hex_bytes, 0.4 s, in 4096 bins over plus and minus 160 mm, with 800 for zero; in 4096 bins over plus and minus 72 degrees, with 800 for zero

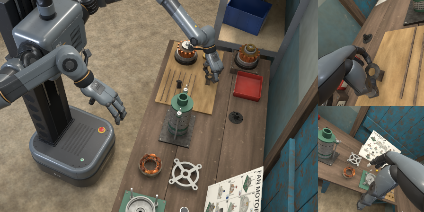R -125 959 700, 0 100 0, 91 0 -41, 96, tips 17 -13 122, 29 106 123, 6 107 125, -18 107 121. L 327 1291 1154, 0 100 1, -57 0 82, 24, tips 17 -19 108, 26 -74 109, 6 -45 65, -13 -42 58. Base. Camera 2143, 4 80 60, 100 -5 0

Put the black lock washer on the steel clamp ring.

8008008008008008000008008008008008008008008008008008008007D8AA74D8800800800E89800800800800800800800800800800800800800800800
